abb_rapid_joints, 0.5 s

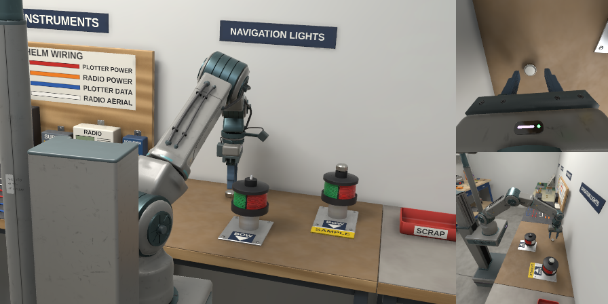R joints 22 48 28 75 -24 63 -85, 674 -70 51, 0 -2 -100, -100 -7 0, 52. Torso joints 502. Camera -878 -347 601, 94 18 -28, 20 -98 4
MoveAbsJ [22.1,47.6,27.7,74.9,-23.8,62.9,-85.3], vmax, fine, tool0;
g_MoveTo 51.8;
Set_torso [501.7];

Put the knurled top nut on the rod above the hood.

MoveAbsJ [22.3,48.2,27.9,74.5,-23.4,62.5,-85.3], vmax, fine, tool0;
